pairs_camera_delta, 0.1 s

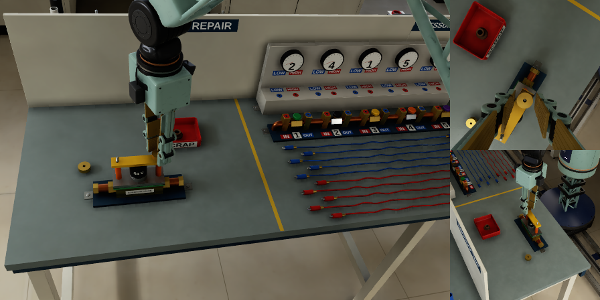R -156 -2 995, -12 70 71, 56 64 -53, 41. Camera 876, 12 -69 -71

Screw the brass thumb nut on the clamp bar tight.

position x=+0 y=+0 z=+0 rotation rx=+2.4 ry=-14.2 rz=-14.6
